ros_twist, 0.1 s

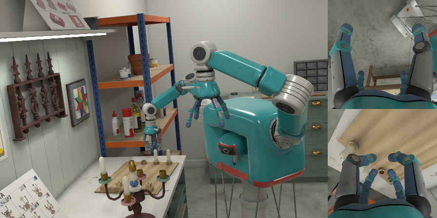R 202 -622 148, 1 0 -100, 80 -60 1, 35, tips 0 -24 123, 24 0 123, 0 24 123, -24 0 123. L 384 274 490, 0 0 -100, 0 -100 0, 126, tips 0 73 123, 73 0 123, 0 -73 123, -73 0 123. Base. Camera 1003 1259 774, -42 -89 -20, -89 44 -9

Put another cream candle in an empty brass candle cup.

right_twist: {linear: {x: 0.000, y: 0.000, z: 0.000}, angular: {x: 0.00, y: 0.00, z: 0.00}}
right_gripper: {position: 0.035}
right_thumb: {thumb_x: 0.000, thumb_y: 0.000, thumb_z: 0.000}
right_index: {index_x: 0.000, index_y: 0.000, index_z: 0.000}
right_middle: {middle_x: 0.000, middle_y: 0.000, middle_z: 0.000}
right_ring: {ring_x: 0.000, ring_y: 0.000, ring_z: 0.000}
left_twist: {linear: {x: 0.002, y: -0.006, z: 0.001}, angular: {x: 0.00, y: 0.00, z: 0.00}}
left_gripper: {position: 0.126}
left_thumb: {thumb_x: 0.000, thumb_y: 0.000, thumb_z: 0.000}
left_index: {index_x: 0.000, index_y: 0.000, index_z: 0.000}
left_middle: {middle_x: 0.000, middle_y: 0.000, middle_z: 0.000}
left_ring: {ring_x: 0.000, ring_y: 0.000, ring_z: 0.000}
cmd_vel: {linear: {x: -0.070, y: 0.004}, angular: {z: -0.35}}
